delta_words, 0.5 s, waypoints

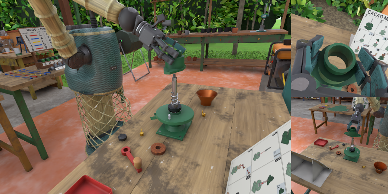R 104 121 624, 72 57 -40, -48 0 -88, 72. Base. Camera 453, -3 41 91, 100 8 0

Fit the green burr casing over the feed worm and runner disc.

R left 1 down 133 away 4 tipaway 0 close 10 B500500500
